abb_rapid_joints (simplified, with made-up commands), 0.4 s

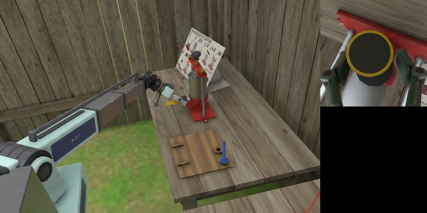R joints 33 77 184 184 -53 -73 61, 663 -603 64, -28 -72 -63, 91 1 -41, 68. Torso joints 656. Base. Camera -569 -367 936, 82 -7 -57, -17 -98 -13
MoveAbsJ [32.9,76.7,184.5,184.5,-52.6,-72.8,60.9], v10, fine, tool0;
g_MoveTo 68.1;
Set_torso [656.4];
Set_base [0.0,0.0,0.0];

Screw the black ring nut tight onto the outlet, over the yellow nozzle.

MoveAbsJ [30.1,72.3,229.8,229.8,-74.0,-97.9,33.4], v500, fine, tool0;
